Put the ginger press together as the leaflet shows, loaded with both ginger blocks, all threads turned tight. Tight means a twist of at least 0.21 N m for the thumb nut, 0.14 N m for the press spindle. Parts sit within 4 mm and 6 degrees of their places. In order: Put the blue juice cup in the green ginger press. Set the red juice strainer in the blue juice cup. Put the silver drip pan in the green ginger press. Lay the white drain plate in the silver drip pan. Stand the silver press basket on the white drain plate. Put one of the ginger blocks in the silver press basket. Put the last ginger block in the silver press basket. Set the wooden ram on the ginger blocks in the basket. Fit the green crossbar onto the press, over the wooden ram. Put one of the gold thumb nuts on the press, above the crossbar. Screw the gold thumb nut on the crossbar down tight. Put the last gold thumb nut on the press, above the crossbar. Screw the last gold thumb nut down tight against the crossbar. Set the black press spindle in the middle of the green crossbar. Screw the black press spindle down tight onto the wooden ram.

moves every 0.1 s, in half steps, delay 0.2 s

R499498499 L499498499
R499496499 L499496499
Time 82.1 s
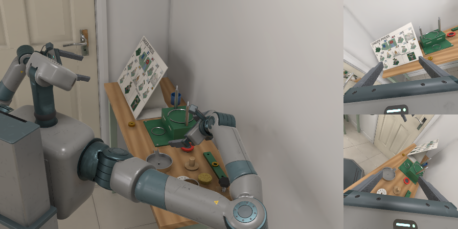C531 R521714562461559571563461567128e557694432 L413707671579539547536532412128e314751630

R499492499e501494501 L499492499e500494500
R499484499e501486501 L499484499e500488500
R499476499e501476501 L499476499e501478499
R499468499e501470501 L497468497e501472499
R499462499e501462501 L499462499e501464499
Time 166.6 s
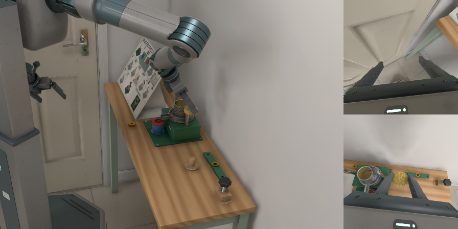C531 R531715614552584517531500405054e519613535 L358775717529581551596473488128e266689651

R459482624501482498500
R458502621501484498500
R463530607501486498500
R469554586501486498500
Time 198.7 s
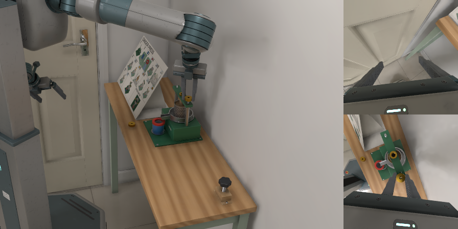C531 R529717630503598517598500480031e524611544 L358775717529581550596473488128e266690651

R496510502e504500511
R496512499e504498511
R498514499
R498512499
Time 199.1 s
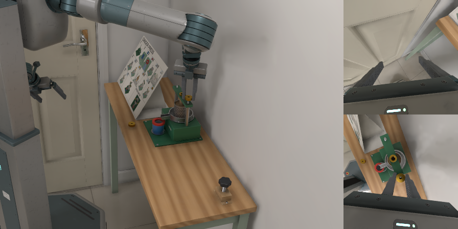C531 R529718632503598518598501479031e525612546 L358775717529581550596473488128e266690651

R497508500
hold
hold
R497502500500500500510
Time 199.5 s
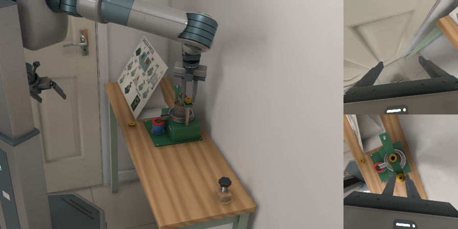C531 R529720632503598518598501480031e525612546 L358775717529581550596473488128e266689651

R497500500500500500509
R498498499
R497494498497500500500
R495494496489500502500
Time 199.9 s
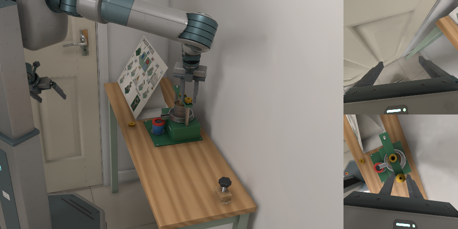C531 R529721632503598518598501480040e526612547 L359775717529581550596473488128e266689651

R494496495479500502500
R495498496475500504500
R495500496475500504500
R497498498483500503500
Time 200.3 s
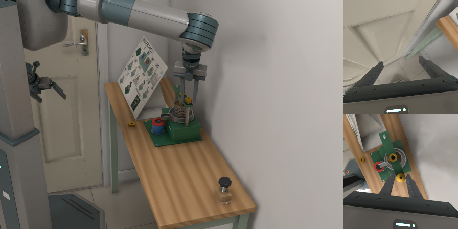C531 R529720632502599511598500480040e527612551 L358775717529581551596473488128e266689651

R497498498489500502500
hold
R497496498
hold
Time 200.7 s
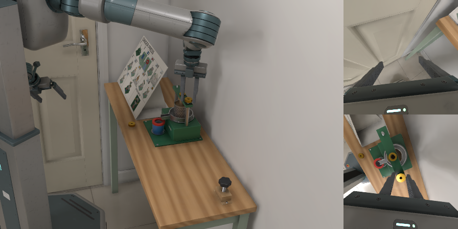C531 R529720631500600500598500479040e529613556 L358775717529581550596473488128e266689651

hold
hold
R497498500500546500483
R496498499500594500500
R496498499500630500500
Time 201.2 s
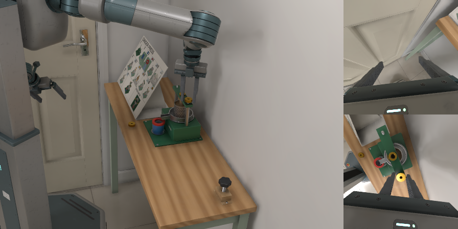C531 R529720631500600500598500479040e529613556 L358775717529581550596473488128e266689651

R496498499500640500500e500502500
R496498499500642500500
R496498499500642500490
R496498499500640500500
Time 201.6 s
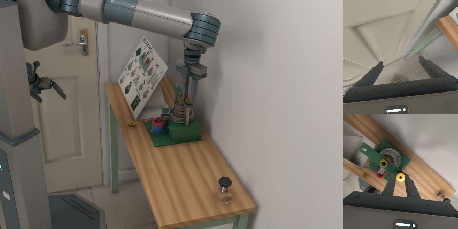C531 R529720631500600500558500418031e529614556 L359775717529581550596473488128e266690651

R496498499500640500500
R496498499500642500500e500502503
R496498499499642502500
R494498501499642502500
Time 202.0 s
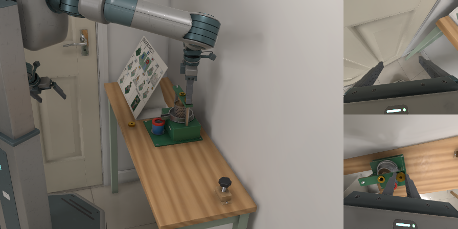C531 R529720631500600500477500403031e528615555 L358775717529581550596473488128e266690651

R494498501500640500500
R494498501500640500500
R494498501500642500500
R496498499502642501500e498504499
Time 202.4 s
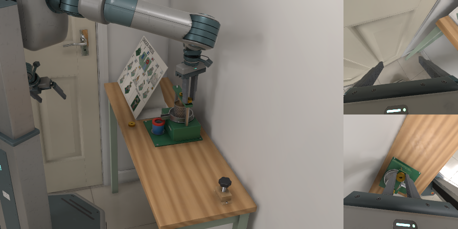C531 R529720631500600500412500453031e528616555 L358775717529581550596473488128e266690651

R496498499502642501500
R496498499502640501500
R496498499499642502500
R496498499499642502500e502498504
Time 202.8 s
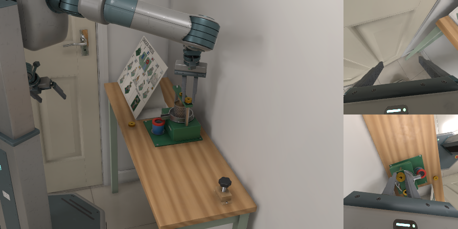C531 R529720631500600500406500535031e528616554 L358775717529581550596473488128e266689651

R496498499502642501500
R496498499500640500500
R496498499500640500500
R496498499500642500500
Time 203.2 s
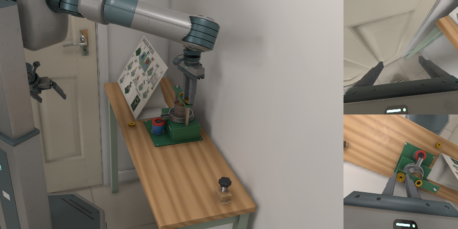C531 R529720631500600500465500594031e528617555 L358775717529581550596473488128e266690651

R496498499500642500500
R496498499500642500500
R496498499500642500500e500500500
R496498499500640500500
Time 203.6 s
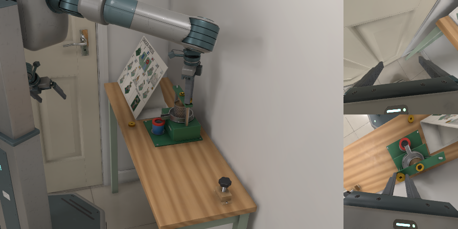C531 R529721631500600500547500588031e528618554 L359775717529581550596473488128e266690651

R496498499500608500500
R496498499500562500500
hold
hold
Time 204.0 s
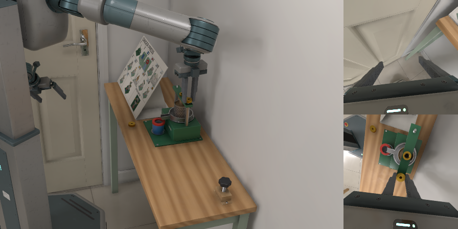C531 R529721631500600500595500533031e528618554 L358775717529581550596473488128e266689651

hold
R496498499500452500510
R496498499500404500509
R498498499500366500500
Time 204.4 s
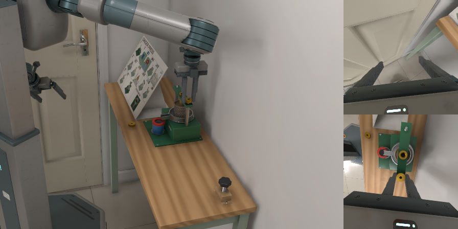C531 R529721631500600500596500528033e528618554 L358775717529581550596473488128e266689651

R498498499500358500500e502494501
R498498499500358500500
R497496500500358500500
R497498500500358500500
